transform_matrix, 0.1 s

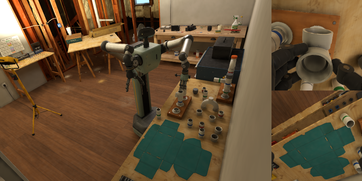R 404 -498 400, 16 -1 -99, 14 99 1, 126, tips 0 -75 145, 23 74 147, 0 74 147, -23 74 147. L 534 15 185, 0 -3 -100, -31 95 -3, 44, tips 0 29 144, 23 -21 145, 0 -33 147, -23 -26 146. Base. Camera 1309 -1167 1102, -67 50 -55, 66 74 -13
right matrix: -0.977 0.138 0.163 0.404 0.138 0.990 -0.013 -0.498 -0.163 0.010 -0.987 0.400; gripper: 0.126; thumb: 0.000 -0.075 0.145; index: 0.023 0.074 0.147; middle: 0.000 0.074 0.147; ring: -0.023 0.074 0.147
left matrix: -0.952 -0.305 -0.005 0.534 -0.305 0.952 -0.028 0.015 0.013 -0.025 -1.000 0.185; gripper: 0.044; thumb: 0.000 0.029 0.144; index: 0.023 -0.021 0.145; middle: 0.000 -0.033 0.147; ring: -0.023 -0.026 0.146
base: 0.000 0.000 0.000

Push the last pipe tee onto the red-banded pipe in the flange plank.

left matrix: -0.952 -0.306 -0.004 0.534 -0.306 0.952 -0.029 0.016 0.012 -0.026 -1.000 0.180; gripper: 0.030; thumb: 0.000 0.005 0.137; index: 0.023 -0.015 0.143; middle: 0.000 -0.011 0.142; ring: -0.023 -0.014 0.142
